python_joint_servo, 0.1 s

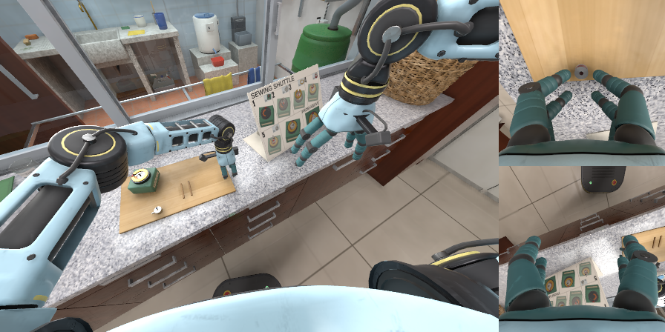R joints -13 130 37 125 -48 81 140, 351 -216 316, 0 0 -100, 0 100 0, 112, tips 19 -66 131, 19 66 131, -19 66 131, -19 -66 131. L joints 89 4 -116 59 -77 67 63, 538 17 34, -1 0 -100, 98 18 -1, 30, tips 18 23 131, 19 -23 131, -19 -23 131, -19 23 131. Torso joints 818. Base. Camera 128 -12 590, 60 -9 -79, -14 -99 0
right.servo_j([-0.233, 2.274, 0.637, 2.190, -0.838, 1.411, 2.446])
right.gripper.move(0.112)
right.move_thumb(0.019, -0.066, 0.131)
right.move_index(0.019, 0.066, 0.131)
right.move_middle(-0.019, 0.066, 0.131)
right.move_ring(-0.019, -0.066, 0.131)
left.servo_j([1.552, 0.063, -2.027, 1.034, -1.338, 1.173, 1.107])
left.gripper.move(0.030)
left.move_thumb(0.018, 0.023, 0.131)
left.move_index(0.019, -0.023, 0.131)
left.move_middle(-0.019, -0.023, 0.131)
left.move_ring(-0.019, 0.023, 0.131)
torso.move(0.818)
base.move(0.000, 0.000, 0.000)

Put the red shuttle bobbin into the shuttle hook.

left.servo_j([1.536, 0.056, -2.032, 1.023, -1.345, 1.160, 1.107])
left.move_index(0.019, -0.024, 0.131)
